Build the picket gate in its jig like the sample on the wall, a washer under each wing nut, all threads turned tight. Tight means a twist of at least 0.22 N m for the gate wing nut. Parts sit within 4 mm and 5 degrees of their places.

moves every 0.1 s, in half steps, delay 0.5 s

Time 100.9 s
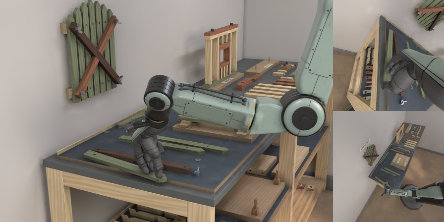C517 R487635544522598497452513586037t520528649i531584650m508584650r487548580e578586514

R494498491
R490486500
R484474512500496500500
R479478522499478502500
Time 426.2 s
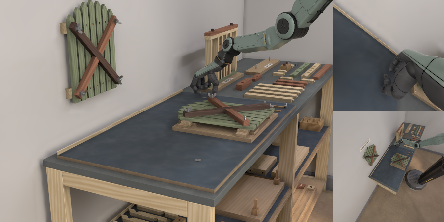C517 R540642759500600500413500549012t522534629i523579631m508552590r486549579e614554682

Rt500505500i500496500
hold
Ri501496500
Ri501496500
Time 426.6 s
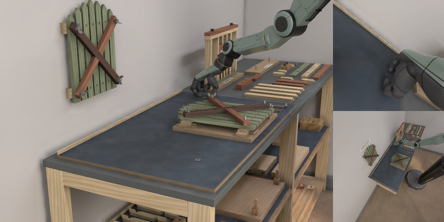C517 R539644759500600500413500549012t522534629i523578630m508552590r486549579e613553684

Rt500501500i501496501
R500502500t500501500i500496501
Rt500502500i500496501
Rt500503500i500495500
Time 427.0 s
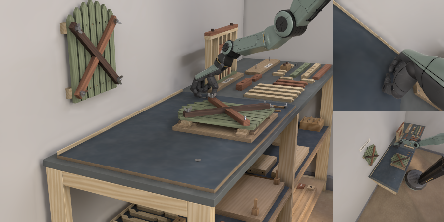C517 R539644759500600500413500549006t522538629i524576630m508552590r486549579e613553684

Rt499500500i500498500
Rt500502499i500498499m500500499
Rt501505497i501495497m500500496r500500497
Rt501507496i501493496
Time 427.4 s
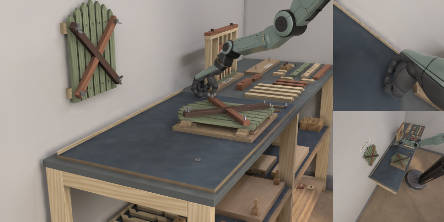C517 R539644759500600500413500549003t523540629i524572631m508552590r486549579e613552684

Rm500500496r500500496
Rt501508497m500500496r500500497
Rm500500496r500500497
Rm500500496r500500497
R502500500m500500496r500501497
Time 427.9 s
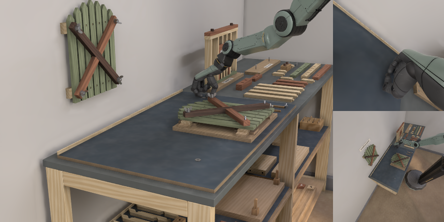C517 R539644759500600500413500549003t522540629i524571630m508552587r486549578e613552684

R502488500
R500470500m500500496r500501497
R498448500t500505497i501495498r500501497
R500434500t500503498i501496499m500501498r500501497
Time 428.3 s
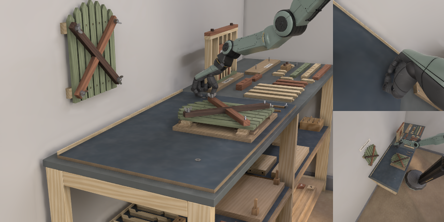C517 R539644759500600500413500549003t522540629i524571630m508552582r486549574e613552684

R500422500t500504498r500501498
R500418500t501505498i501495498
R499424502t501506497i501494497m500501499r500501499
R498436500t501507497
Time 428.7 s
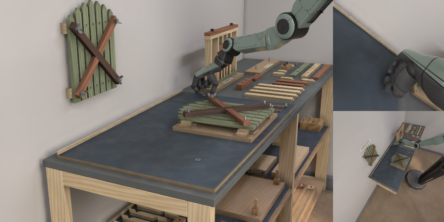C517 R539640759500600500413500549003t523540629i524571630m508553578r486550571e614554682

R500452500i501493497
R500468500t500508496i501493496
R500484502t500507497i501494497
Rt500504498i500496498
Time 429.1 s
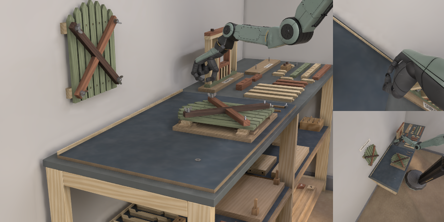C517 R540623759500600501413500549003t523540629i524571631m508553577r486551568e617559678

R500500500m500500501r500500501
Rm500499502r500499501
Ri501497498r500499502 B499500501
B494500507
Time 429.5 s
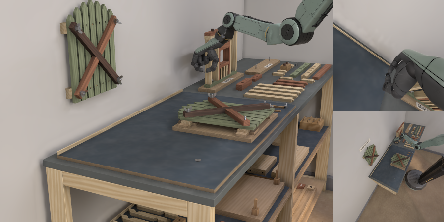C517 R539614759500600500413500549003t522540629i524571631m508554576r486552568e617559677

B485500518
B475499532
R503494495 B466499544
R502494493 B460498551
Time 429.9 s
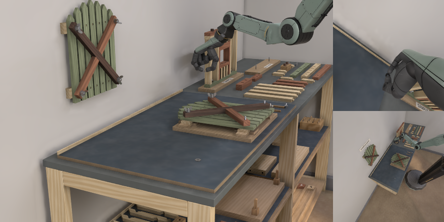C517 R539614759500600500413500549003t522540629i524571631m508554577r486551568e617559678

R501496496 B456498556
B454498557
B455498556
B458498552
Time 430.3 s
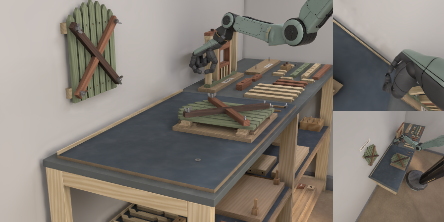C517 R537614746500600500409500542003t522540629i524571631m508553578r486551570e620559672

B465498544
B473499533
R497504503 B483499521
B493500508
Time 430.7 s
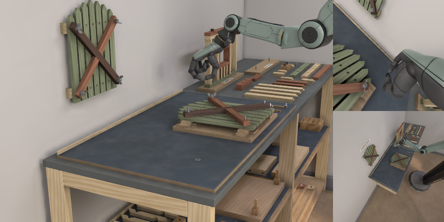C517 R535613714500600500404500527003t522540629i524571631m508553578r486551570e629559656

R497504505
hold
hold
hold
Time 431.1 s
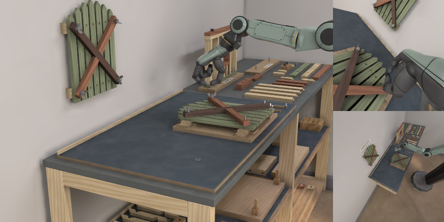C517 R538613691500600501401500514003t522540629i524571631m508553578r486551570e639559644

hold
hold
hold
R501492496
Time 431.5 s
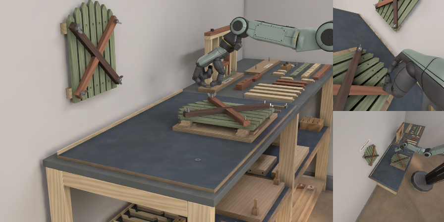C517 R538614690500600500401500514003t522540629i524571631m508553578r486551570e640559643

R506482490
R511480477
R517488459
R523500443m500500501
